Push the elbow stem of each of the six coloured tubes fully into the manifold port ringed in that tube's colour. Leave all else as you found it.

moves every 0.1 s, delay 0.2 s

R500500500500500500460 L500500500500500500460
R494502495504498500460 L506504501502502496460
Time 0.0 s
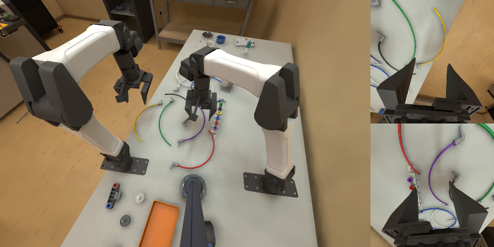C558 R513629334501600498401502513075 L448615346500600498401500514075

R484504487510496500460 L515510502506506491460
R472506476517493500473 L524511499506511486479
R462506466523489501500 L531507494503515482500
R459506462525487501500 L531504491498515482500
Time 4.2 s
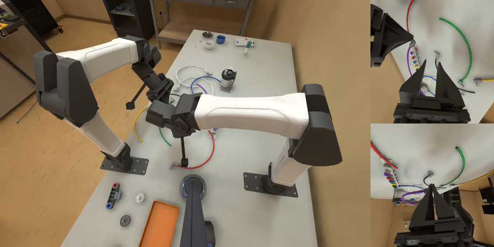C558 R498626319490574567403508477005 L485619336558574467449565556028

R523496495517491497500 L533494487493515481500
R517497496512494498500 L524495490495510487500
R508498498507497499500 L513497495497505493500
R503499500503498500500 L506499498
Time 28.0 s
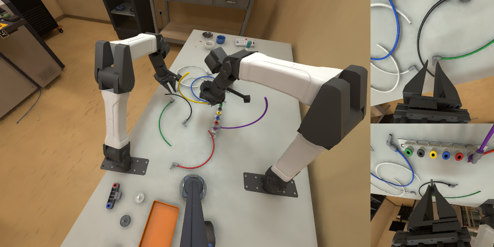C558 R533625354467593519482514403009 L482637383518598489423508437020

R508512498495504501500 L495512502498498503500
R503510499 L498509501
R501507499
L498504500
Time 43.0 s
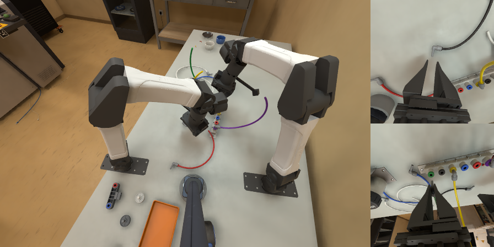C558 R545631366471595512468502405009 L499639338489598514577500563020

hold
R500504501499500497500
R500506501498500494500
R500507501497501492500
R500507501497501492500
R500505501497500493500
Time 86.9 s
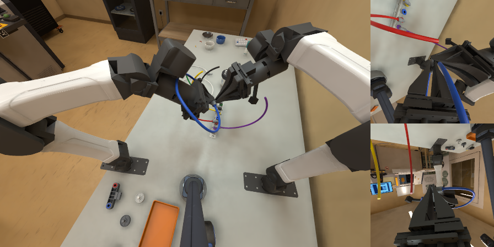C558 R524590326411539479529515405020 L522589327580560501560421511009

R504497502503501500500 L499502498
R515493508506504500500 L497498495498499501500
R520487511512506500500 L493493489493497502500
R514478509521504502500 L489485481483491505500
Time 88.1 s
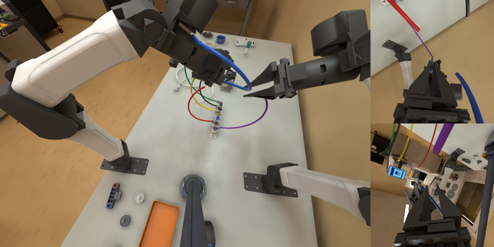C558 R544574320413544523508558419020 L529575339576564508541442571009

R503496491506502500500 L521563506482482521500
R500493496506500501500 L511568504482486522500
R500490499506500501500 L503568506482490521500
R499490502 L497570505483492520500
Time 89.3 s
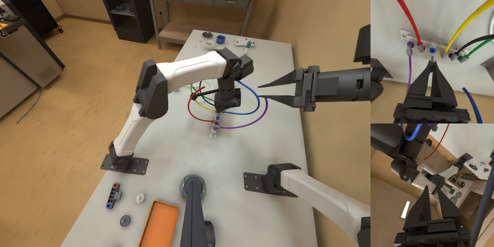C558 R547567316415539534504570429020 L537632346529595491522502598009

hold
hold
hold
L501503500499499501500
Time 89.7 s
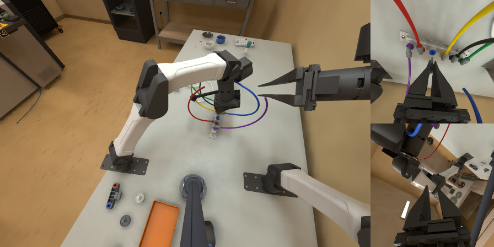C558 R547567316415539534504570429020 L537633346528595491522503598009

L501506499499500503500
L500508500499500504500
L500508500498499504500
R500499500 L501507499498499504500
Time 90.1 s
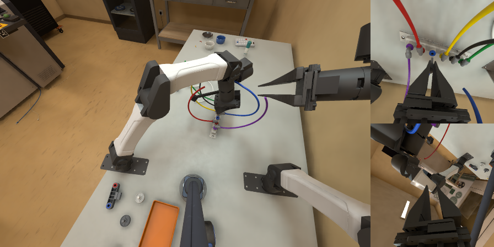C558 R547567316415539534504570429020 L537634346526596490522504598009

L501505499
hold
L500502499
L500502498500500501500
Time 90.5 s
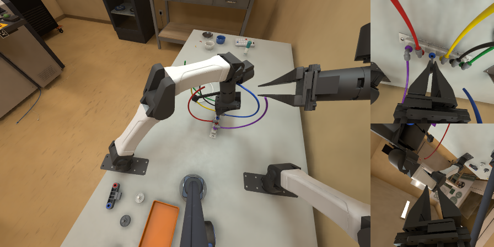C558 R547567316415539534504570429020 L538636346523597489521506598009

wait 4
L499502500
L499502500501500500500
L499504498
L498505500
L498507499
L499509498
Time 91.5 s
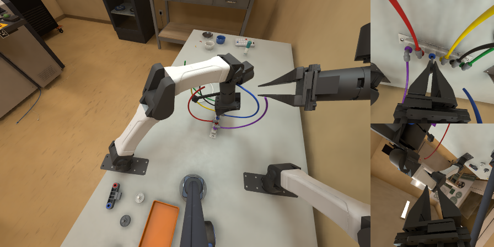C558 R547567316415539534504570429020 L538636346524597490521505598009

hold
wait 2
L495508500498500503500
L492508500497499503500
L493505499498500502500
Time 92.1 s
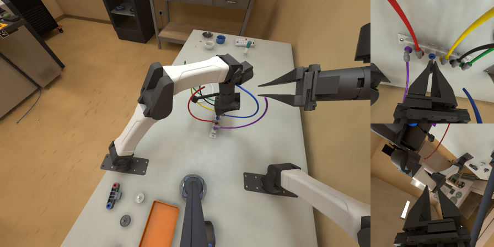C558 R547567316415539534504570429020 L537637346524597490521505598009

L494504500499500501500
L493504499
hold
L496507497499499503500
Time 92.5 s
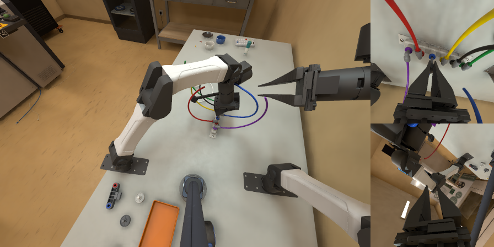C558 R547567316415539534504570429020 L537636346526596489522505597009

L500508497499500503500
L499508498
hold
hold
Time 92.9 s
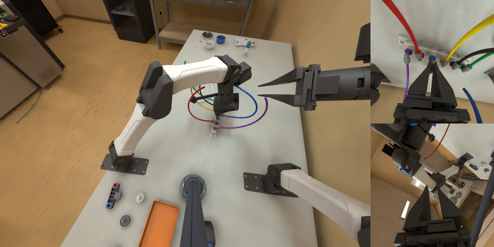C558 R547567316415539534504570429020 L537638346524596489522506597009

L491524496497500508500
L484541494495500514500
L479551491493500517500
L473557489492499520500
L469564485491500522500
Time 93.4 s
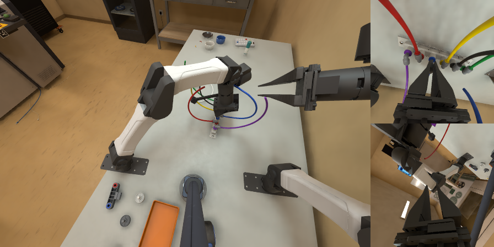C558 R547567316415539534504570429020 L536640346522597489522507597009

L463571485490500525500
L458576483489500528500
L455577481488499529500
L455575482
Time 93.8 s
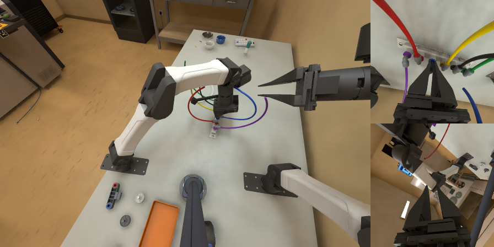C558 R547567316415539534504570429020 L536642345520597488522507597009

hold
L456574480488500529500
hold
hold
L474546489493499517500
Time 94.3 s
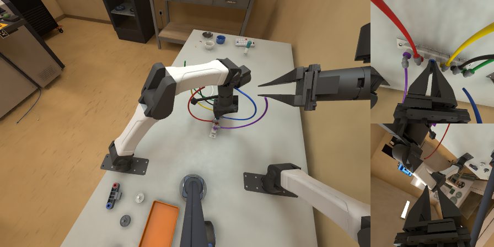C558 R547567316415539534504570429020 L536642345520597488522508597009

L491520495497499507500
L500500499500499500500
L508486502503499495500
L506491501502499497500
L503499500501499499500
L503501500501499500500
hold
hold
L500500500500500500500
hold
hold
hold
L500500500
hold
hold
hold
L500500500
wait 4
L500500500500500500511
hold
hold
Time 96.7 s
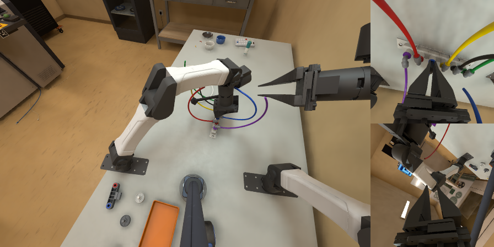C558 R547567316415539534504570429020 L536641346522597489521507597018

hold
R503497503501502501500 L501496499502500499500
R508491509503505501500 L503488497506501497500
R516485516505508501500 L509479490507504495500
R526478519508512501500 L518471479504507492500
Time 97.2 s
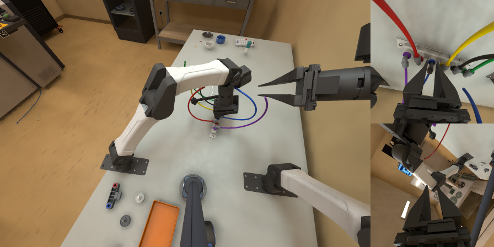C558 R548566317415538536502571429020 L537640346522597490521505598020

R531477519509514501500 L521471467500507491500
R529481516508513500500 L514478457496505493500
R523486512506510500500 L502485451495501495500
R516491507504506500500 L487489454496496498500
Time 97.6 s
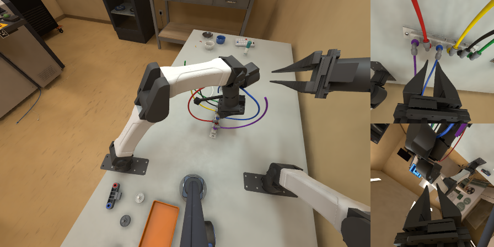C558 R558559324422533553491577437020 L543631337531595492529499596020

R509494503503504500500 L476490459497493500500
R504497501 L468490465498493500500
R502499501501501500540 L465491471498494500540
R501500501500500500500 L464492477499495500500
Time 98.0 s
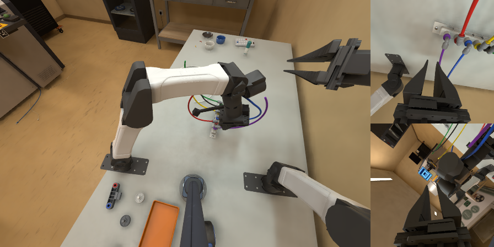C558 R564556326427531561486581443020 L537626319533594488524504597020

L469492483499496500500
L476494489500497500500
L484496494
L492498496
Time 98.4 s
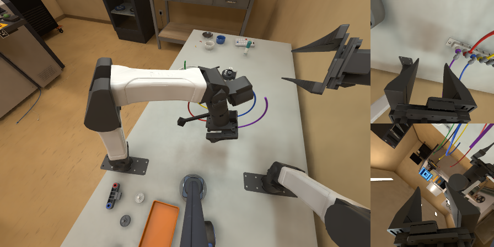C558 R564556327427531561486581443060 L524623311534593488518506598060

hold
hold
L499499500
hold
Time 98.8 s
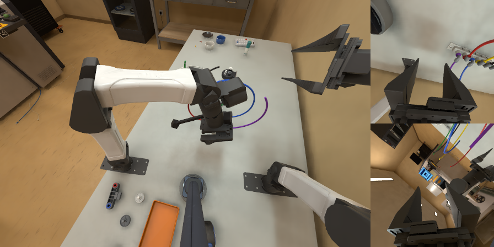C558 R564556326427531561486581443060 L521623310534593488518506598060

hold
hold
hold
hold
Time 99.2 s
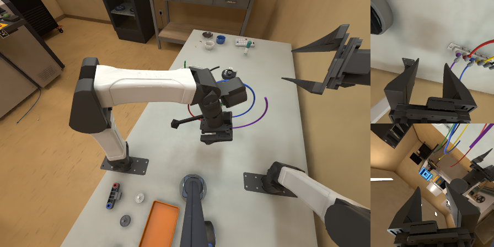C558 R564556326427531561486581443060 L521623310534593488518506598060

hold
hold
hold
hold
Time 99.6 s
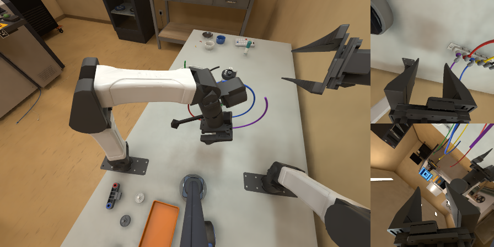C558 R564556326427531561486581443060 L521623310534593488518506598060

hold
hold
hold
hold
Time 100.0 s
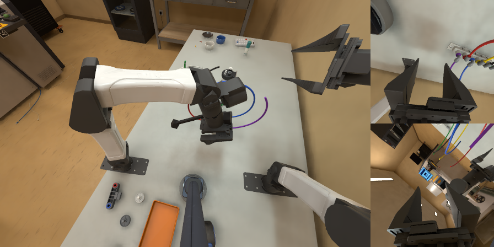C558 R564556326427531561486581443060 L521623310534593488518506598060

hold
hold
hold
hold
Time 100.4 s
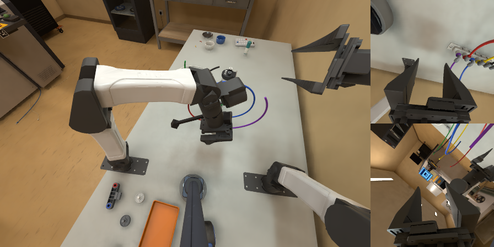C558 R564556326427531561486581443060 L521623310534593488518506598060

hold
hold
hold
hold
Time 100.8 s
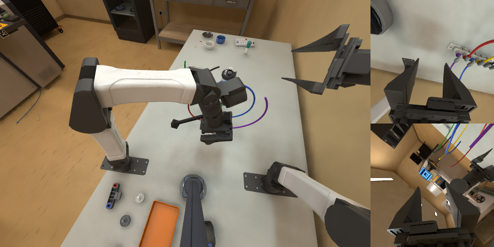C558 R564556326427531561486581443060 L521623310534593488518506598060

done
